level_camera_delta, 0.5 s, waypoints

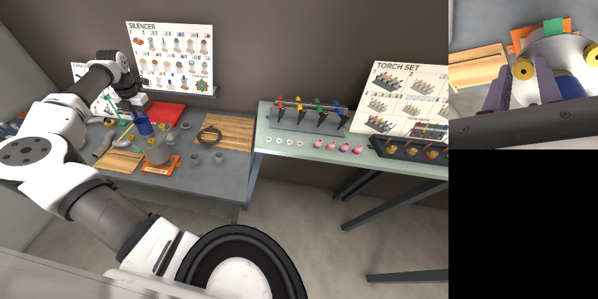R -337 398 504, 0 100 -1, 98 0 -18, 30. Base. Head 11 49. Camera 610, 0 75 66, 100 0 0

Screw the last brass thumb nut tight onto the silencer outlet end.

R500500500500520500470 B500500500 E500500
